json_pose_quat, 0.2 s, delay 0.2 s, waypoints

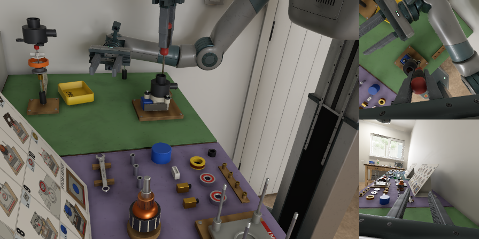R 654 -156 152, 26 97 0, 97 -26 0, 50. L 458 -221 218, 0 0 -100, -63 -78 0, 29. Base. Camera 734 712 484, -31 -82 -48, -95 30 10
{"right": {"position": [0.654, -0.156, 0.152], "rotation": [0.432, -0.561, -0.431, -0.560], "gripper": 0.050}, "left": {"position": [0.458, -0.221, 0.218], "rotation": [0.001, 0.944, -0.331, -0.002], "gripper": 0.029}, "base": [0.000, 0.000, 0.000]}

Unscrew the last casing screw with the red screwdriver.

{"right": {"rotation": [0.430, -0.565, -0.432, -0.557]}, "left": {"position": [0.461, -0.220, 0.218], "rotation": [0.000, 0.634, -0.773, -0.004], "gripper": 0.001}, "base": [0.001, 0.000, 0.000]}
